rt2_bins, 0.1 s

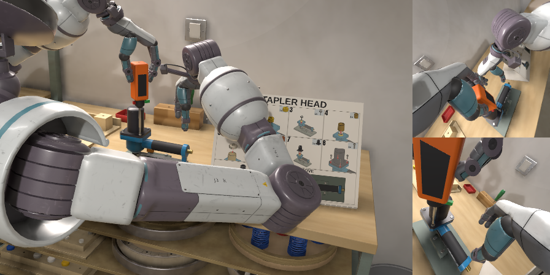R 737 -66 165, 2 5 -100, 79 61 5, 75, tips 21 10 154, 34 105 155, 9 106 155. L 641 30 301, -2 -1 -100, -91 42 1, 35, tips 21 -29 153, 33 -84 154, 9 -86 154. Base. Camera -325 -712 594, 82 44 -37, 49 -87 6

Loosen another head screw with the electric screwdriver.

0 128 128 128 128 128 128 95 128 128 128 128 128 128 128 128 128 128 127 126 128 128 128 212 128 128 128 128 128 128 128 128 128 128 128 128
